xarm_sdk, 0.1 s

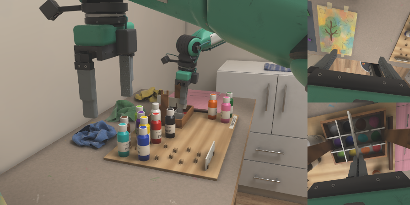R 566 -223 907, 9 -1 -100, 1 -100 1, 2. L 509 408 1099, 0 0 -100, 0 -100 0, 110. Base. Camera 264 827 1242, 35 -89 -30, -93 -37 -1
right.set_servo_cartesian([565.5, -223.1, 907.2, 179.6, -5.1, 0.7])
right.set_gripper_position(16)
left.set_servo_cartesian([509.4, 407.8, 1099.5, 179.9, 0.1, 0.1])
left.set_gripper_position(850)
base.move(0.0, 0.0, 0.0)

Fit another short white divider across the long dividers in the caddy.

right.set_servo_cartesian([564.7, -223.1, 901.8, 180.0, -5.2, 0.6])
right.set_gripper_position(0)
left.set_servo_cartesian([509.5, 407.6, 1099.5, 179.9, 0.1, 0.0])
base.move(0.1, 0.2, 0.0)
